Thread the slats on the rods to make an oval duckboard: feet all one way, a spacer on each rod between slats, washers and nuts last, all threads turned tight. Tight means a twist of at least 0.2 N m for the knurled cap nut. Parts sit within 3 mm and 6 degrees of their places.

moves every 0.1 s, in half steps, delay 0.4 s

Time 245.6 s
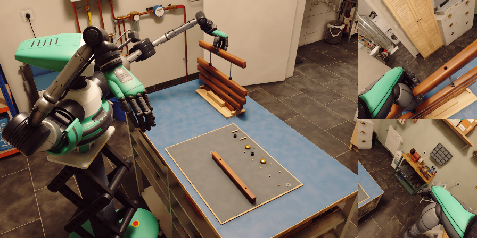C536 R463632432499600501571501429096t515488623i521606624m504606625r487607622l472604602e388640428 L544698674502600493410498456017t515471625i520439626m503438625r488440622l472441609e444681653

hold
hold
hold
hold
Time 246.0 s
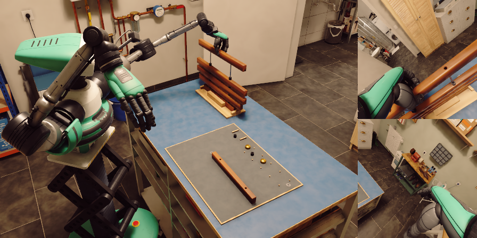C536 R464632432499600501571501429096t515488623i521606624m504606625r487607622l472604602e388640428 L544699674500600496410498456017t515471625i521439626m503438625r488440622l472441609e444681653

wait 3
L500508497
L500524497t501481495
L499550499
L500568500
L500572500501500501500
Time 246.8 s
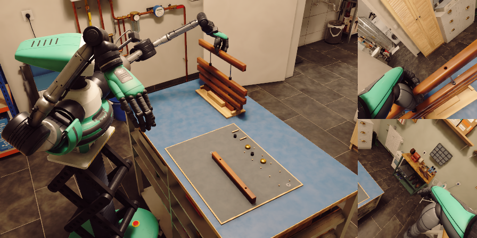C536 R463632432499600501571501429096t515488623i521606624m504606625r487607622l472604602e388640428 L544700673499600497410498456017t515471625i521439626m503438625r487440622l472441609e444681653

L499562499
L499544499
L499526499
hold
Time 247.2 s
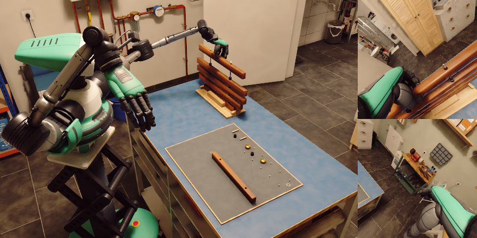C536 R463632432499600501571501429096t515488623i521606624m504606625r487607622l472604602e388640428 L544712674499600498410498456017t515471625i521439626m503438625r487440622l472441609e441684655

L499500499
hold
hold
Lt500491498i500506498m500501500r500501499
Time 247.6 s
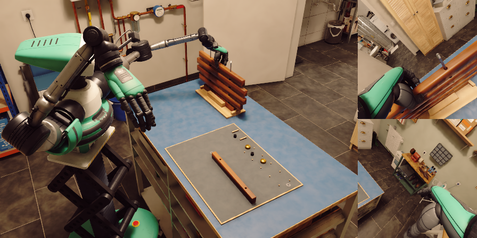C536 R463632432499600501571501429096t515488623i521606624m504606625r487607622l472604602e388640428 L544719674499600498410498456017t515471625i521439626m503438625r487440622l472441609e439684656

Lt500501500i500501500m500501500r500501500l500501500
Li500499500m500499500r500499500l500499500
Lt500501500i500498500m500498500r500498500l500498500
Lt500501500i500498500m500497500r500497500l500497500
Lt500502500i500497500m500496500r500497500l500496500
Lt500506499i500492499m500492500r500490500l500489500
Lt500506499i500492499m500493500l501489500
Lm501495500r500493500l501491500
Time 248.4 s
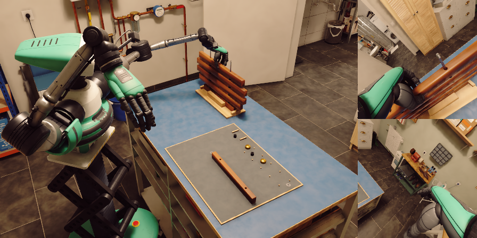C536 R463632432499600501571501429096t515488623i521606624m504606625r487607622l472604602e388640428 L544719674499600498410498456021t515473625i521436626m503437625r487438622l472440609e439684656

Ll500495500
hold
Lt500499500
L499494501
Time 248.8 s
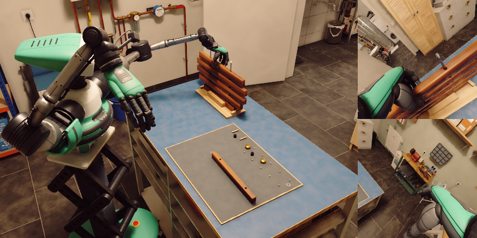C536 R463632431499600501571501429096t515488623i521606624m504606625r487607622l472604602e388640428 L544719673499600498410498456035t515478624i521429625m503429625r487429622l473429610e439684656

L499486501
L500472500501500499500
L501458499504500499500
L500456500504500499500
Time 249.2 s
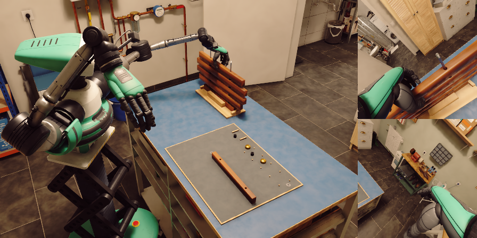C536 R463632431499600501571501429096t515488623i521606624m504606625r487607622l472604602e388640428 L544718674499600498410498456036t515479624i521428625m504428625r487428622l472425610e439684656

L500466500
L500478500
hold
hold
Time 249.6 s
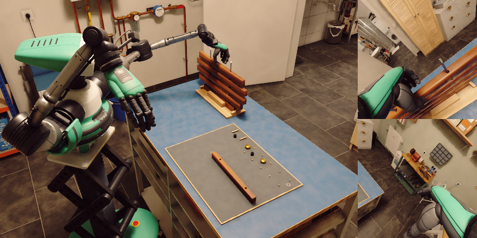C536 R463632431499600501571501429096t515488623i521606624m504606625r487607622l472604602e388640428 L544711674500600500410500456036t515478624i521427625m504428625r487428622l472425610e440684655

hold
L499500499
hold
Lt500504501i499495502m500504498r500501499
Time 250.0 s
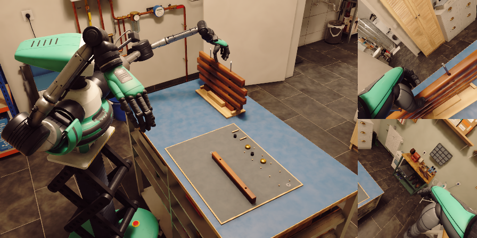C536 R463632432499600501571501429096t515488623i521606624m504606625r487607622l472604602e388640428 L544709674500600500410500456036t515478624i521427625m504428625r487428622l472425610e441683655

Lt500514502i498484502m500517487r501512493l501506499
Lt500525501i496474500m501526469r502527477l505525489
Lt500526498i495475497m502523460r502530458l507535470
Lt500520496i496483496m502511468r500519458l504527455
Lt500511497m501502481r500504472l501509466
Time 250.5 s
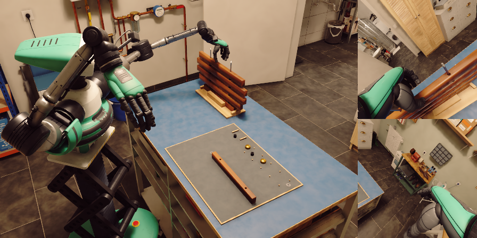C536 R463632431499600501571501429096t515488623i521606624m504606625r487607622l472604602e388640428 L544709673500600500410500456041t515483625i520421627m504435621r488431620l473427609e441683655

Lt500505499r501498488l500500481
Lm500500496r501500495
Lr501500498l501500498
Lm500500499r500500498l501500499
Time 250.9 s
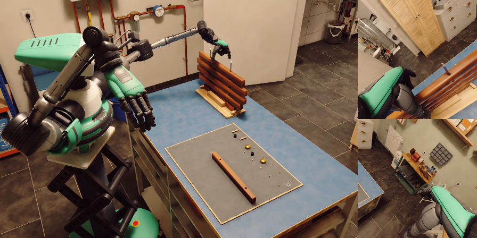C536 R463632431499600501571501429096t515488623i521606624m504606625r487607622l472604602e388640428 L544709673500600500410500456070t515511623i515395624m506457578r489460572l478462566e441683655

hold
Lr500500499l500500499
hold
hold
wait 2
